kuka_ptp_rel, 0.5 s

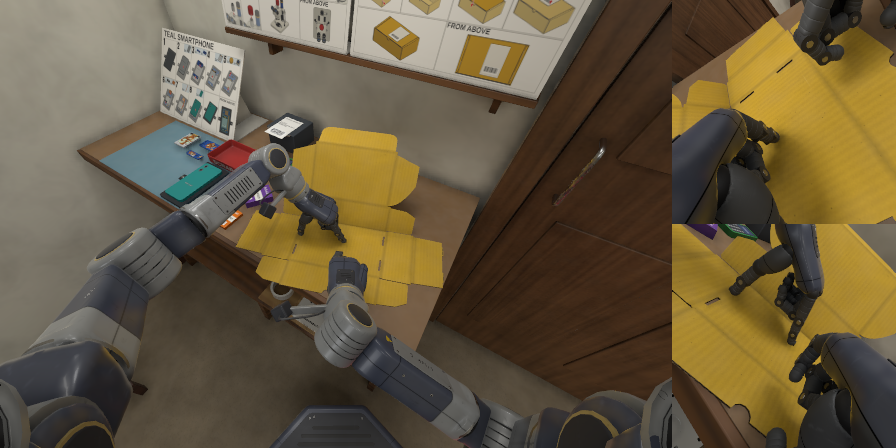R joints 26 11 -84 113 -34 -88 57, 406 -4 24, 26 -1 -97, 97 -6 26, 29, tips 16 16 107, 16 77 107, 6 44 74, -10 40 66, -21 39 60. L joints 17 65 -70 51 94 -78 -77, 551 39 13, 1 1 -100, 21 98 1, 69, tips 15 10 123, 15 -105 124, 6 -43 74, -10 -40 66, -21 -39 59. Torso joints 549. Base. Head 0 50. Camera 112 5 586, 64 0 -77, 0 -100 0

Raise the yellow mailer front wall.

R: PTP_REL {A1 -19.09, A2 10.76, A3 2.78, A4 -12.73, A5 -0.61, A6 8.23, A7 11.27}
R: GRIP(28.6)
L: PTP_REL {A1 0.02, A2 -0.02, A3 -0.02, A4 0.08, A5 -0.03, A6 0.03, A7 0.05}
L: GRIP(54.3)
